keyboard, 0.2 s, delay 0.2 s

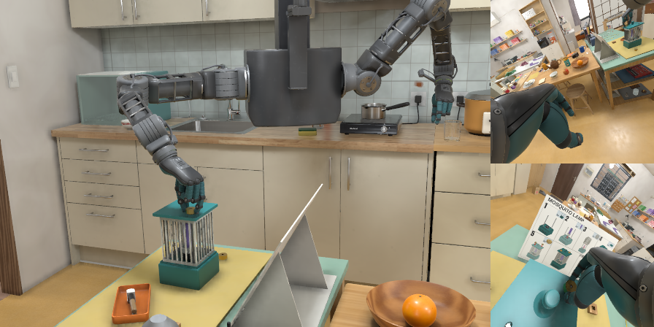R -154 416 1264, 0 100 1, 84 0 -54, 11, tips 13 29 124, 16 64 125, 7 45 62, -10 43 56. L 707 312 1917, -17 98 1, 9 0 100, 23, tips 15 -20 124, 15 -73 125, 7 -43 74, -10 -40 66. Base. Camera 644, -1 23 97, 100 3 0

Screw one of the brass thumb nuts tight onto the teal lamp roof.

R> r5 q14 z8 thumb 0 -2 0 index 0 2 0
